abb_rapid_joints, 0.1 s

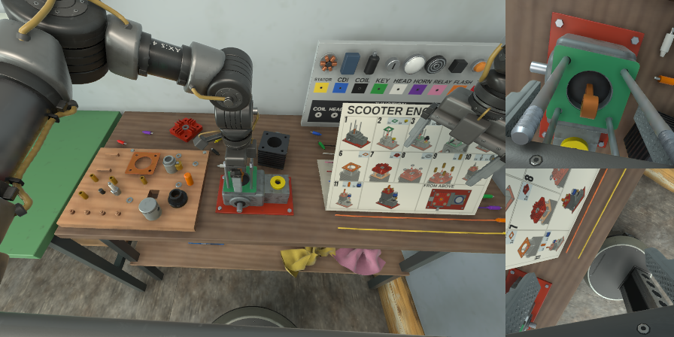R joints 140 46 -131 125 -70 25 -150, 429 -341 266, 0 0 -100, -76 -65 0, 110. L joints 103 5 -116 95 -64 10 89, 509 57 94, 0 -1 -100, 100 0 0, 99. Torso joints 743. Base. Camera 126 3 608, 61 3 -79, 5 -100 0
T_ROB_R: MoveAbsJ [139.8,45.7,-131.5,124.7,-69.5,25.1,-149.6], vmax, fine, tool0;
T_ROB_R: g_MoveTo 110.0;
T_ROB_L: MoveAbsJ [102.6,5.2,-116.3,95.2,-63.6,10.0,89.3], vmax, fine, tool0;
T_ROB_L: g_MoveTo 98.5;
Set_torso [743.2];
Set_base [0.0,0.0,0.0];

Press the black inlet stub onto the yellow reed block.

T_ROB_R: MoveAbsJ [139.7,45.7,-131.5,124.6,-69.5,25.1,-149.7], vmax, fine, tool0;
T_ROB_L: MoveAbsJ [106.5,5.9,-113.7,96.5,-66.1,13.7,89.9], vmax, fine, tool0;
